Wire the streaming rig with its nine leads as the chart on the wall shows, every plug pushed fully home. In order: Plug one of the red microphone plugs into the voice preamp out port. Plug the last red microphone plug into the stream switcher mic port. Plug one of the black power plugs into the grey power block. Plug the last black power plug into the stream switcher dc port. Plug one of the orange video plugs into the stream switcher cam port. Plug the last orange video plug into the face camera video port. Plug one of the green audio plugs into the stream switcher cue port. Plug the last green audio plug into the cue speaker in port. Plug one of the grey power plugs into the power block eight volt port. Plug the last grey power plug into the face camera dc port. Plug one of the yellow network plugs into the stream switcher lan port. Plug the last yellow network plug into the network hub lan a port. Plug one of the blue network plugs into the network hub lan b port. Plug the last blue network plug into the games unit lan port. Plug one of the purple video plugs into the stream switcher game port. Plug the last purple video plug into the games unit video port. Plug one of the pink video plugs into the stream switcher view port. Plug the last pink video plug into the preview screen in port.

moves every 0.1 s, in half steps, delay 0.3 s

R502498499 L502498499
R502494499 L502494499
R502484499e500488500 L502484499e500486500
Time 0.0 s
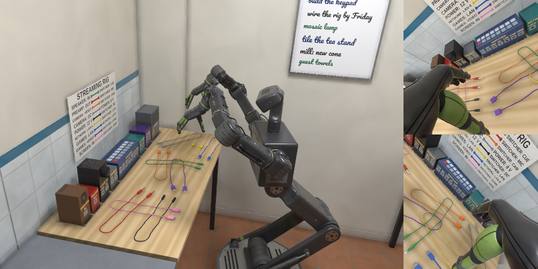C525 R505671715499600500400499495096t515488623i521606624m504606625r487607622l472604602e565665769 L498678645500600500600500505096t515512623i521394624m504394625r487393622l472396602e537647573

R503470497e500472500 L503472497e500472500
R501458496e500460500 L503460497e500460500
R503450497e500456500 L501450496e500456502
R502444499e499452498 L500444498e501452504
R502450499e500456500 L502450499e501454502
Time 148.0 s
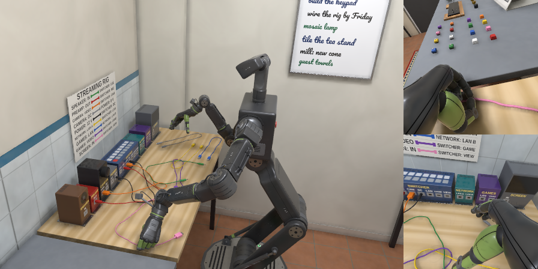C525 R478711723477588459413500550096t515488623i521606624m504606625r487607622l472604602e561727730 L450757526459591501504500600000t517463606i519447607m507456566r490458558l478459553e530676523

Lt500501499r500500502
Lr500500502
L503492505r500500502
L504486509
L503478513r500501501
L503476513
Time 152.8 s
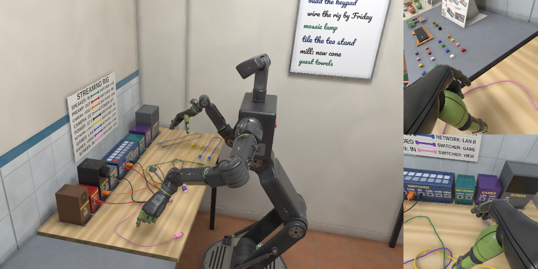C525 R478711723477588459413500550096t515488623i521606624m504606625r487607622l472604602e561727730 L455735545468593518549500587051t515501625i515412625m507457574r490460566l478460559e540659517

L522496565499536498500t500488500i500505500
L519496560500538500500t500489500i500504500
L517498551500538500500t500495500i500501500
L515500540500538500500i500507499
L511500531500538500500t500497500i500501500
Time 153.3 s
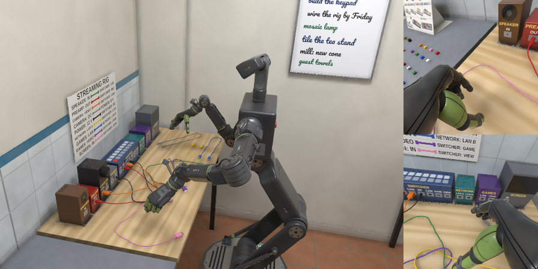C525 R478711723477588459413500550096t515488623i521606624m504606625r487607622l472604602e561727730 L461734562477593527576500565028t515485625i515426626m507457574r490460566l478460559e541658517

L509500525500538500500t500495499i500505499
L506500520500538500500t501488498i501509498m500500497r500499498l501500498
L506502518500536500500t500499500i500498500m500500501r500500501l501501500
L506502520500536500500r500500501
L506502520500538502500
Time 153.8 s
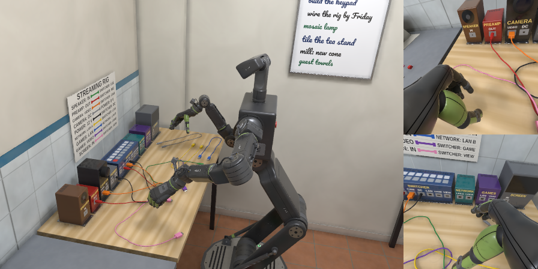C525 R478711723477588459413500550096t515488623i521606624m504606625r487607622l472604602e561727730 L464735572488594533594500535019t515478624i515432625m507457574r490460566l478460559e542656516

L506500520500538502500l500500501
L506502520500538500500
L506502520500538500500
L506502520500538500500
L506502520500538500500
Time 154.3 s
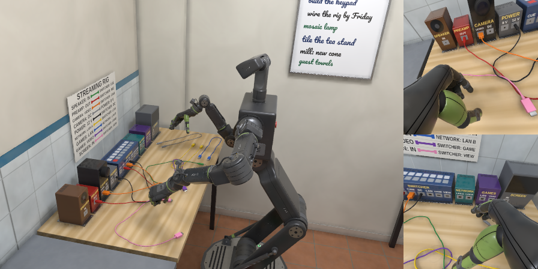C525 R478711723477588459413500550096t515488623i521606624m504606625r487607622l472604602e561727730 L466736577500594535600500501020t515478624i515429625m507457575r490460566l479461560e542656516

L506502520500538500500
L505502522500538502500
L507502522500538502500
L507500522500538502500
L507500522500538500500
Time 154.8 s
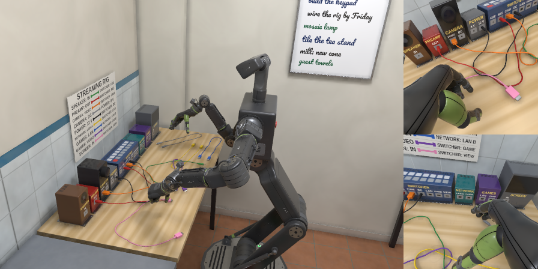C525 R478711723477588459413500550096t515488623i521606624m504606625r487607622l472604602e561727730 L467737582512593533594499467021t515478624i515429625m507457575r490460566l479461560e540660517

L507502522500540500500
L508504520500538502500
L508502520500538502500e474526515
L507502522498538500500
L507502522498538500500
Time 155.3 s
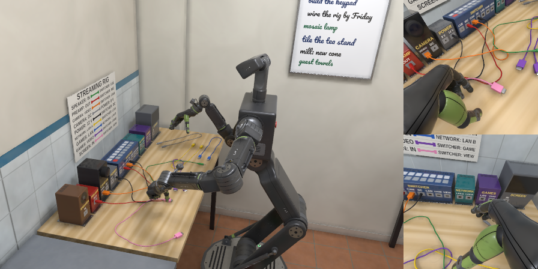C525 R478711723477588459413500550096t515488623i521606624m504606625r487607622l472604602e561727730 L468738587523594527577500436021t515478624i515429625m507457575r490460566l479461560e535667519

L507502522500538502500
L508502520500538502500
L508502520500536500500
L507502522500536500500
L507502522500538502500
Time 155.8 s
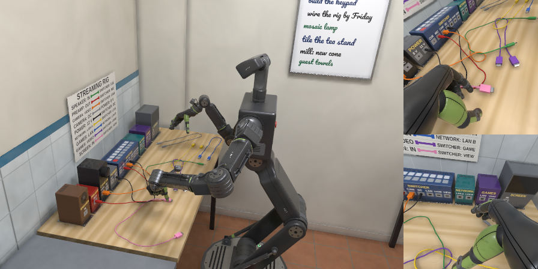C525 R478711723477588459413500550096t515488623i521606624m504606625r487607622l472604602e561727730 L470740592530594517550500413021t515478624i515429625m507457575r490460566l479461560e528675524

L507502522500538502500
L508502520500534500500
L506502518498530500500
L505500513498524500500
L506500512500518500500
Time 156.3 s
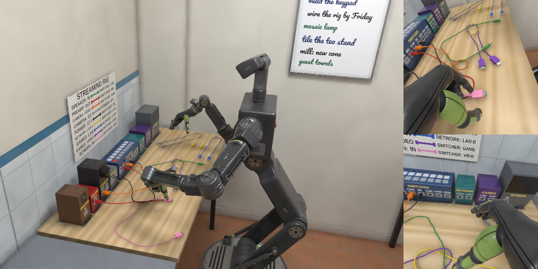C525 R478711723477588459413500550096t515488623i521606624m504606625r487607622l472604602e561727730 L472741597534594507517501402021t515478624i515429625m507457575r490460566l479461560e520682531

hold
hold
hold
hold
hold
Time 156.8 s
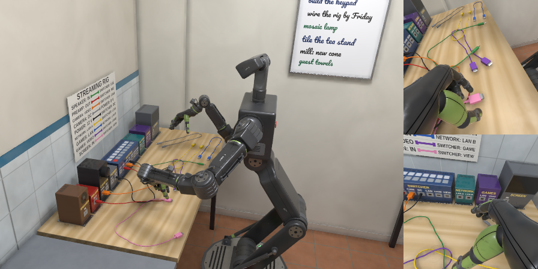C525 R478711723477588459413500550096t515488623i521606624m504606625r487607622l472604602e561727730 L472742599534594501501500400021t515478624i515429625m507457575r490460566l479461560e515685536

L502498500
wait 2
L500510508500502500500t500497500i500502500m500500499
L500522516500504500500t501491499i501507499m500500498r500500498l500500498
L501530523498506500500t500497500i500502500m499500500r500500499l500500499
L498530524498506501500t501491498i501508498m500500498r500500498l500500498e482512523
L500530518t499503501i499498501m500500501r500500501l500500501
L500528510
L501524504500502500500t499505501i499496501
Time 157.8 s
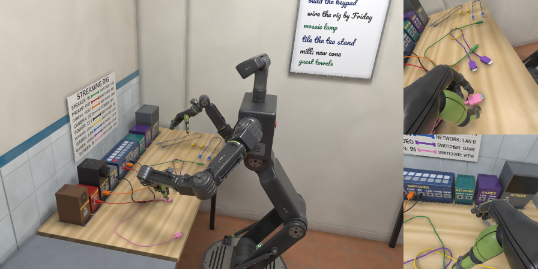C525 R478711723477588459413500550096t515488623i521606624m504606625r487607622l472604602e561727730 L472746602535594500499500400013t516473624i516433625m506457573r490460565l479461559e513688539

L501520502
hold
L502504500
hold
hold
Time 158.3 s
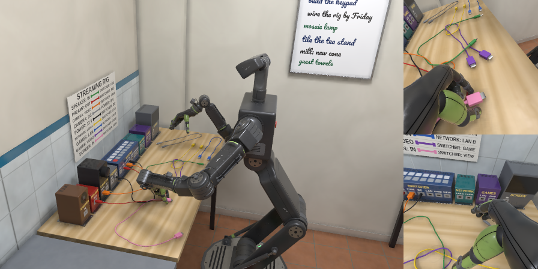C525 R479711723476588459413500550096t515488623i521606624m504606625r487607622l472604602e561727730 L472753605534594498496500400016t515475624i515431625m507457574r490460566l479461559e511691542

Lt499495500i500504500
hold
Li500505500
Lt499494500i500505500
Lt499494499i500505500
Lt499493499i501505500
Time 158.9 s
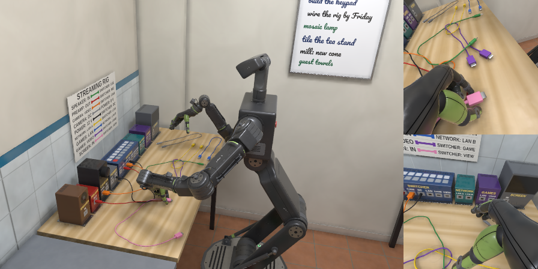C525 R479711723477588459413500550096t515488623i521606624m504606625r487607622l472604602e561727730 L471753605534594498496499400014t516474625i515434625m507457574r490460566l479461559e511691542

Lt499492499i501505500
Lt499494498i501505498
L506504501t500483495i502515495m500500498r500499498l500499498
Lt501473490i504524489m500500497r500500497l501500497
Lt502470488i505525488m500500497l501500497
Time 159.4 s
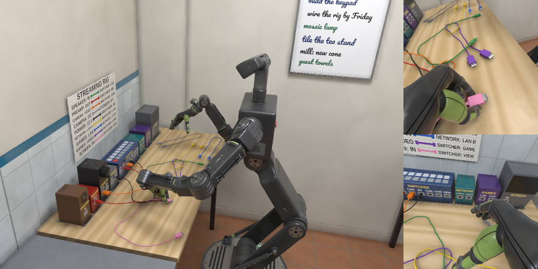C525 R479711723477588459413500550096t515488623i521606624m504606625r487607622l472604602e561727730 L471753605534594498496499400009t517472625i516439626m507457574r490460566l479461559e511691542

Lt502470488i505525488m500500497r500500497l501499498
Lt502471489m500500497r500500497l501500498
Lm500500497l500500498
Lm500500497r500500497l500500498
L504494501
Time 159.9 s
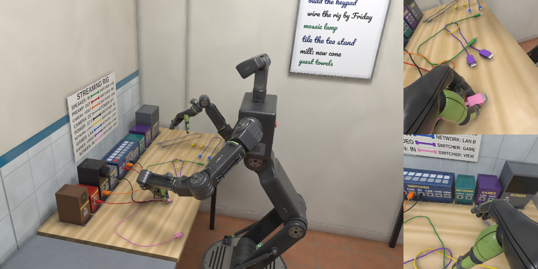C525 R479711723477588459413500550096t515488623i521606624m504606625r487607622l472604602e561727730 L471753605534594498496499400007t517471624i516441625m507456570r490460562l479460556e511691542

L504480501502498500500m500500497r500499497l500499498
L499470504502492500500t501474490i504522490m500500497l500499498
L494472509500486500500t500482495i502515495m500500497r499499498l500499498
L491480514500476500500t500486496i501511496m500500497r499499498
L486488517502468500500t502487497i499512496m500499498l500499499
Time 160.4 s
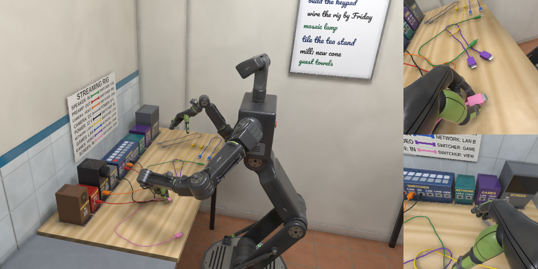C525 R478711723477588459413500550096t515488623i521606624m504606625r487607622l472604602e561727730 L471751605534594499497500400007t516471624i516441625m507456566r491459558l479460553e511691542

L483494519502462500500r500499499
L483494521500460500500r500498499
L485494521500462500500
L485496521502462500500
L483496521502460500500
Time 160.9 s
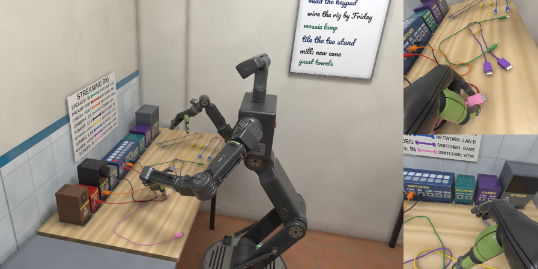C525 R479711723477588459413500550096t515488623i521606624m504606625r487607622l472604602e561727730 L467748609533594508524500403008t516471625i516440625m507455563r490458556l478458551e514689539

L483494521500460500500
L484496517500462500500e502488492
L481496512500462500500
L478496507500460500500
L477498503500460500500
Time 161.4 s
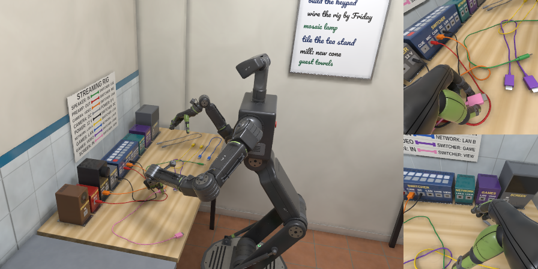C525 R479711723477588459413500550096t515488623i521606624m504606625r487607622l472604602e561727730 L462747615529594520557500418008t516471625i516440625m507455563r490457556l478458551e516689536

L474498498500460500500
L474498498500460500500
L474498498500460500500
L474498498500462500500t502486496
L474498498500462500500
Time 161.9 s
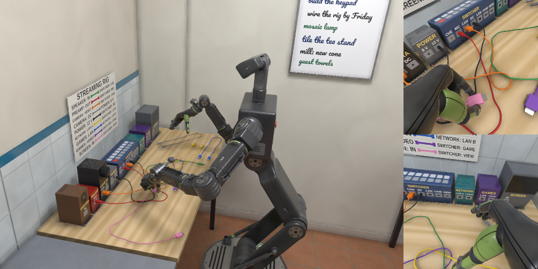C525 R478711723477588459413500550096t515488623i521606624m504606625r487607622l472604602e561727730 L455747616520594529582500443008t516471625i516440625m507455563r490457556l478458551e517687535

L474500498500460500500
L475500500500462500500
L478500499500466500500
L484508500500474500500
L490520500500482500500
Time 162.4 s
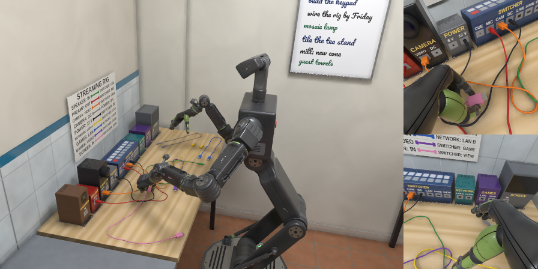C525 R478711723477588459413500550096t515488623i521606624m504606625r487607622l472604602e561727730 L447747616509594534597500476008t516470625i515440626m507455563r490457556l478458551e517690536

L496526501
L500524500498496501500
L504518501
L504508501
Lt502485496i503514495
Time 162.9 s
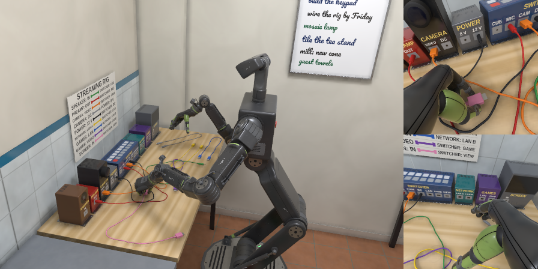C525 R478711723477588459413500550096t515488623i521606624m504606625r487607622l472604602e561727730 L443752616503594535600500493008t517470625i515440626m507455563r490457556l478458551e517695540

Lt502483495i503517494
Lt502480493i503520492
L502502500t501490497i501510496
Lt499500500i501500500
Lt500502500i500497500
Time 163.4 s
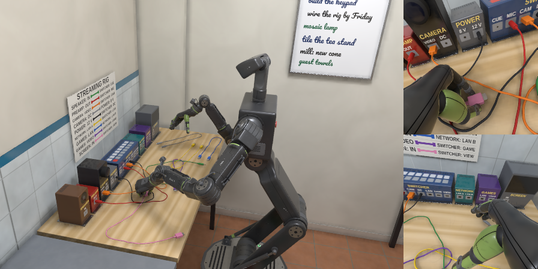C525 R479711723477588459413500550096t515488623i521606624m504606625r487607622l472604602e561727730 L444753616502594535600500494008t517470625i516440625m507455563r490457556l478458551e517696540

Lt500504500i500496500
Lt499506500i499493500m500500502r500501502l500501501
Lt498506500i499492500m500503504r500504503l500501503
Lt497506500m500501507r500501505l500501503
Lt497505500i499495500m500500506r500501504l501502506
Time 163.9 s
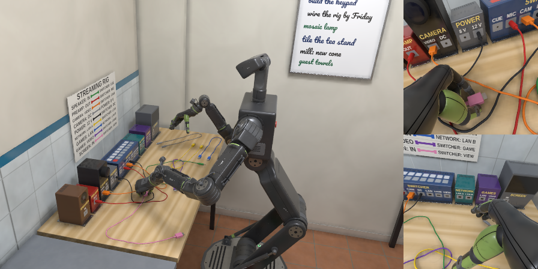C525 R478711723477588459413500550096t515488623i521606624m504606625r487607622l472604602e561727730 L443754616502594535600500494011t517472624i516437625m507455563r490457556l478458551e517696541

L504492499t497504500m499500506r500499505
L502474499t499495499i501504499m499500505r500501505l501501504
L503454497502502500500t501482496i502516496m500500501r500500502l501500500
L508442492500504500500t503472492i504526492m500500497r500500497l500500498
L518444475500508500500t500503501i499497501m500499501r500500502l500500501
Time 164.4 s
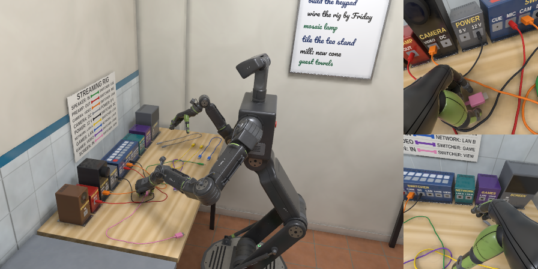C525 R478711723477588459413500550096t515488623i521606624m504606625r487607622l472604602e561727730 L444753616502594534600500494020t515478624i515429625m506457572r490459563l479461558e517696540

L529452453500516500500t499513504i498487504m500500502r500500502
L542466432500522500500r500500502l500500502
L551476420500526500500m500500501r500500501l500500501
L557484413500528500500
L557488413500528500500
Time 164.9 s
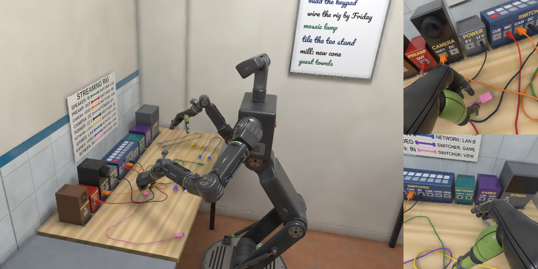C525 R478711723477588459413500550096t515488623i521606624m504606625r487607622l472604602e561727730 L448740608505594534599500485011t515471624i516434625m506457573r490460565l479461559e520687533

L555490412500528498500
L555492412500528498500
L556494410500528500500
L556500410500528500500
L557506413500528500500
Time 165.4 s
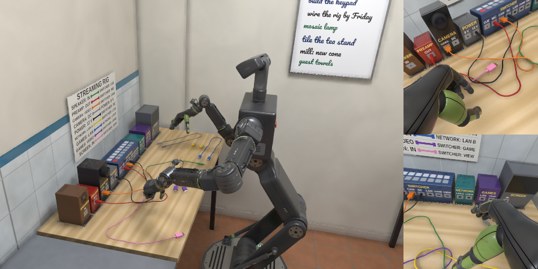C525 R479711723477588459413500550096t515488623i521606624m504606625r487607622l472604602e561727730 L463736585514594532592500461016t515475625i515432625m506457574r490460566l479461560e535667519

L557510415502528500500
L554512416502528500500
L554512416500528500500
L554514418500528500500
L551514421500526500500
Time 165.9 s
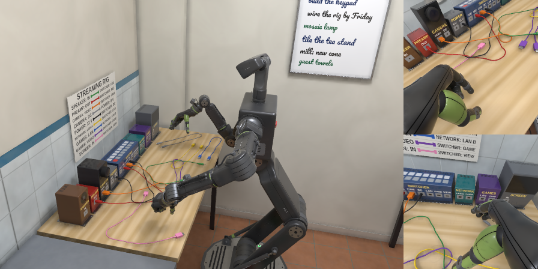C525 R478711723477588459413500550096t515488623i521606624m504606625r487607622l472604602e561726730 L478738560521594528580500440016t515475625i515432625m506457574r490460566l479461560e544652516

L544510436500522500500
L531506454500516500500
L520504474498510500500
L511502490
hold
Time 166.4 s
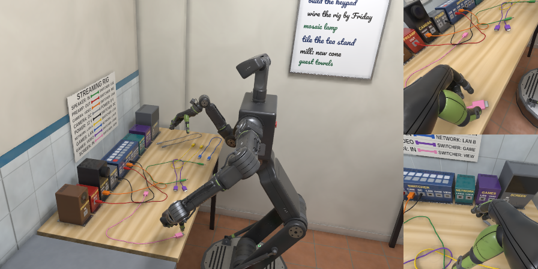C525 R479710723477588459413500550096t515488623i521606624m504606625r487607622l472604602e561726730 L491742540526594523565501424016t515475625i515432625m506457574r490460566l479461560e547649516

L501498502500500500500
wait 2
L497504505500506500500t500501500i500499500
L491514512500512500500
L484522517500518500500
L483528519500522502500
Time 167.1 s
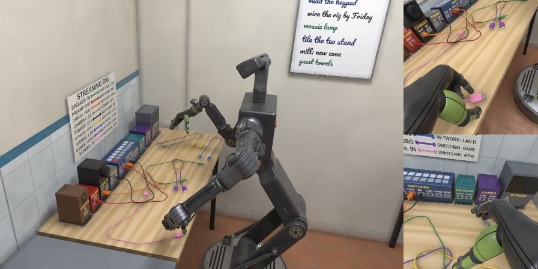C525 R479711723477588459413500550096t515488623i521606624m504606625r487607622l472604602e561726730 L492742538527594522562500422016t515475625i515432625m506457574r490460566l479461560e547649516

L486530517500518502500
L491530512500512500500
L496528507498506500500
L499522504
L502512500
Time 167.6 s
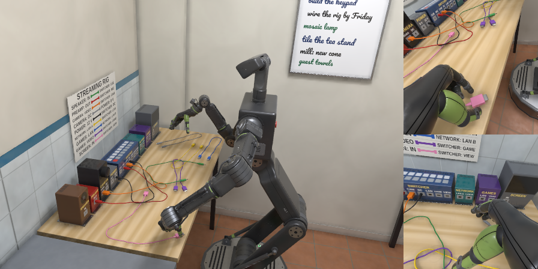C525 R478711723477588459413500550096t515488623i521606624m504606625r487607622l472604602e561726730 L489749541530594518550501413017t515475625i515431625m506456574r490460566l479461560e541659517

hold
hold
Lt498501500
Lt498496500i499504500
L504504501
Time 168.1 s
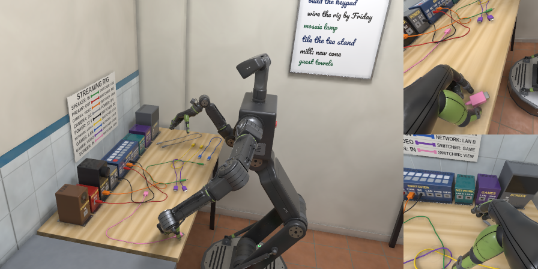C525 R479711723476588459413500550096t515488623i521606624m504606625r487607622l472604602e561726730 L488753542530594516547499412016t516475624i515431625m506456574r490460566l479461560e539663517

L504502501i500505500
Lt499494500i501506500
Li501506500
Lt499494500i500506500
Lt499493499i500506500
Lt499492498i500505498
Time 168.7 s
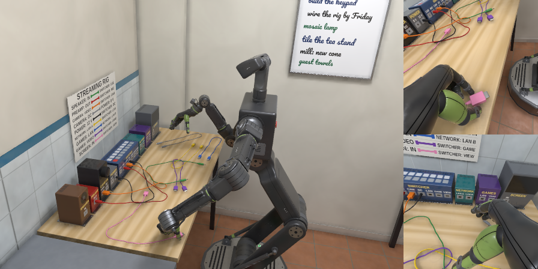C525 R479710723476588459413500550096t515488623i521606624m504606625r487607622l472604602e561727730 L488753541530594516547499412012t516473625i516436626m506457574r490460566l479461560e539663517

Lt500482494i502515494m500500498r500500498l500500498
L503500505t501472489i504524489m500500497r500500497l501500497
L503484505t502469488i505526488m500500497
L501464502m500500497r500500497l501499497
L500446498501498502500t505479493i497520491m500500497r500500497
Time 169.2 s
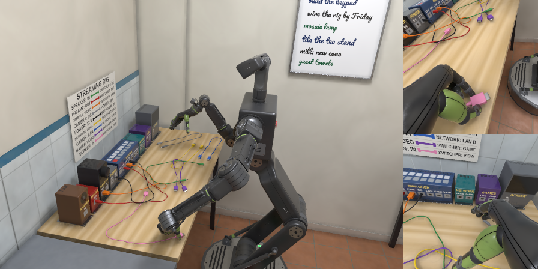C525 R479710723476588459413500550096t515488623i521606624m504606625r487607622l472604602e561726730 L488753541530594516547499412008t516471625i516440625m506456573r490460565l478461559e539663517

L499436494499496504500t507487497i500512496m500500497l501500498
L497426485497492505500t506486496i502512496m500500497r500500497l500500498
L493416478496488507500m500500497l500500498
L490408473496484509500t501485496m500500497r500499497l500500498e544452496
L490404471495482511500e546452498
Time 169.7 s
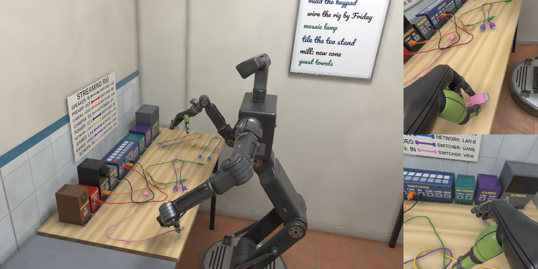C525 R478711723477588459413500550096t515488623i521606624m504606625r487607622l472604602e561726730 L487742541528595516549500413007t516471625i516440625m506456568r490460561l479460555e543656516

L491402469493482511500t500486496m500499497l500499499
L489404469494482509500r499499499l500499499
L486406470496484509500
L486410472495486511500
L485414474495488511500t500486496r500499499l500499499e530488503
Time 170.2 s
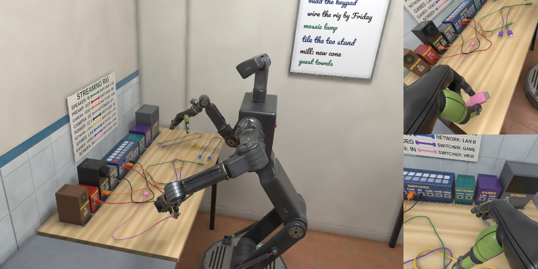C525 R479710723477588459413500550096t515488623i521606624m504606625r487607622l472604602e561727730 L484717532517597514562501421008t517470625i516440625m507456564r490459557l479460552e554642516

L485420478497490512500
L484424480499490512500
L484424480497490514500e515500499
L484424480497492514500e513506499
L484424480499492514500e506502499
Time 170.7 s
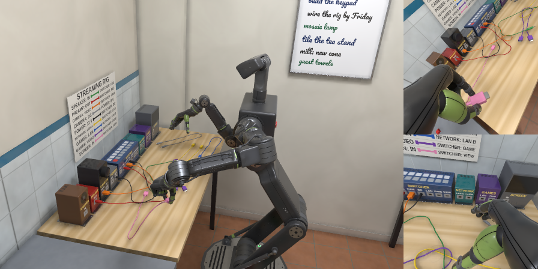C525 R479711723477588459413500550096t515488623i521606624m504606625r487607622l472604602e561727730 L479695525505599512570505429008t517470625i516439625m507455563r490458556l478459551e562636517

L484426480499492512500e502498500
L484426480497490512500
L484426482497490512500
L484428482497490512500
L487440485498492510500
